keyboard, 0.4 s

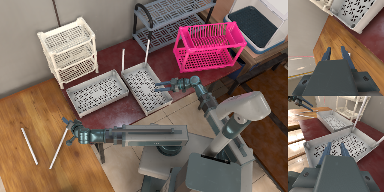R 198 1352 880, -90 43 7, 8 0 100, 30. L -317 1389 652, -54 58 61, 72 69 -1, 34. Camera 2214, 8 85 51, 100 -9 0

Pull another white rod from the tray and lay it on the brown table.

R> a3 f2 w35 k1 e12 L> d54 r21 w69 i10 e10 l6
